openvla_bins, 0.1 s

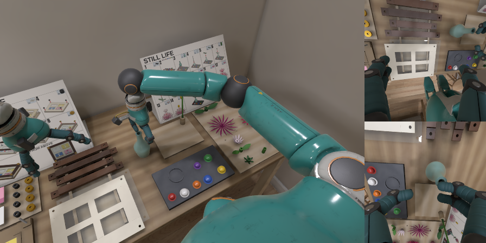R -138 48 761, 1 67 74, -58 -60 55, 40, tips 0 -29 129, 12 28 131, -12 28 131. L -326 89 572, 21 54 81, 85 -51 12, 126, tips 0 75 145, 12 -74 147, -12 -74 147. Base. Camera 750, -1 -66 -75

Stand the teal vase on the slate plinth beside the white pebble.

124 127 133 128 128 128 82 128 128 128 128 128 128 128 128 128 128 128 128 128 128 128 255 128 128 128 128 128 128 128 128 128 128 128 128
